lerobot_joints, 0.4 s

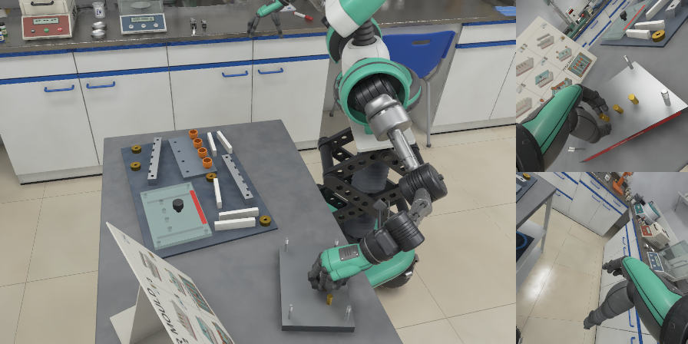R joints 15 79 39 137 86 -98 40, 390 -308 207, 0 0 -100, 100 0 0, 96, tips 15 -12 123, 21 106 124, 4 106 125, -13 107 122, -28 104 102. L joints -27 50 84 77 85 -87 -52, 235 729 41, 10 0 -99, -99 -2 -10, 22, tips 15 -28 124, 24 -65 125, 6 -65 125, -9 -39 63, -21 -38 59. Torso joints 163. Base. Camera 398 1369 844, 0 -79 -61, -100 -2 3
{"right_j1.pos": 15.0, "right_j2.pos": 79.1, "right_j3.pos": 38.6, "right_j4.pos": 137.3, "right_j5.pos": 85.9, "right_j6.pos": -98.4, "right_j7.pos": 40.4, "right_grip.pos": 100, "right_thumb_x.pos": 15.0, "right_thumb_y.pos": -12.0, "right_thumb_z.pos": 123.1, "right_index_x.pos": 21.1, "right_index_y.pos": 105.6, "right_index_z.pos": 124.2, "right_middle_x.pos": 4.0, "right_middle_y.pos": 106.3, "right_middle_z.pos": 125.3, "right_ring_x.pos": -12.5, "right_ring_y.pos": 106.7, "right_ring_z.pos": 121.6, "right_little_x.pos": -28.1, "right_little_y.pos": 104.4, "right_little_z.pos": 102.2, "left_j1.pos": -26.8, "left_j2.pos": 50.1, "left_j3.pos": 83.8, "left_j4.pos": 77.3, "left_j5.pos": 85.3, "left_j6.pos": -87.5, "left_j7.pos": -51.6, "left_grip.pos": 23, "left_thumb_x.pos": 14.9, "left_thumb_y.pos": -28.2, "left_thumb_z.pos": 123.7, "left_index_x.pos": 24.1, "left_index_y.pos": -65.1, "left_index_z.pos": 125.1, "left_middle_x.pos": 6.2, "left_middle_y.pos": -64.9, "left_middle_z.pos": 125.2, "left_ring_x.pos": -9.3, "left_ring_y.pos": -39.2, "left_ring_z.pos": 62.9, "left_little_x.pos": -21.4, "left_little_y.pos": -38.3, "left_little_z.pos": 58.5, "t1.pos": 162.7, "forward.pos": 0.0, "left.pos": 0.0, "turn_left.pos": 0.0}

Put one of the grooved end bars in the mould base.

{"right_j1.pos": 15.0, "right_j2.pos": 79.0, "right_j3.pos": 38.6, "right_j4.pos": 137.3, "right_j5.pos": 85.9, "right_j6.pos": -98.5, "right_j7.pos": 40.4, "right_grip.pos": 100, "right_thumb_x.pos": 14.9, "right_thumb_y.pos": -12.0, "right_thumb_z.pos": 123.1, "right_index_x.pos": 21.1, "right_index_y.pos": 105.6, "right_index_z.pos": 124.3, "right_middle_x.pos": 3.9, "right_middle_y.pos": 106.3, "right_middle_z.pos": 125.3, "right_ring_x.pos": -12.6, "right_ring_y.pos": 106.7, "right_ring_z.pos": 121.6, "right_little_x.pos": -28.1, "right_little_y.pos": 104.3, "right_little_z.pos": 102.2, "left_j1.pos": -27.1, "left_j2.pos": 50.9, "left_j3.pos": 84.9, "left_j4.pos": 77.4, "left_j5.pos": 85.4, "left_j6.pos": -88.4, "left_j7.pos": -50.8, "left_grip.pos": 37, "left_thumb_x.pos": 14.9, "left_thumb_y.pos": -21.2, "left_thumb_z.pos": 123.8, "left_index_x.pos": 24.1, "left_index_y.pos": -72.1, "left_index_z.pos": 125.1, "left_middle_x.pos": 6.2, "left_middle_y.pos": -71.9, "left_middle_z.pos": 125.2, "left_ring_x.pos": -9.8, "left_ring_y.pos": -40.2, "left_ring_z.pos": 65.7, "left_little_x.pos": -21.2, "left_little_y.pos": -38.6, "left_little_z.pos": 58.9, "t1.pos": 162.7, "forward.pos": 0.0, "left.pos": -0.1, "turn_left.pos": 0.0}
